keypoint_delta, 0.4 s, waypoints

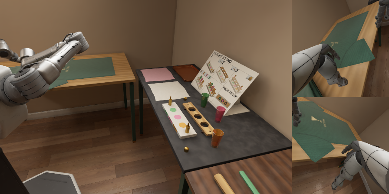R -689 573 1150, 0 100 0, 44 0 90, 74, tips 9 -10 133, 17 112 134, 7 47 81, -11 43 72. L -880 573 1237, 0 100 0, -44 1 -90, 49, tips 11 -6 134, 16 -96 136, 7 -47 80, -11 -43 71. Base. Camera 670, 0 54 84, 100 0 0

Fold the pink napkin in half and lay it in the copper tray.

R500500500498500496502500504t500500500m500500500r501500500 L500500500502501505498501497t500500500i500500499m500500500r500500500 B574487431
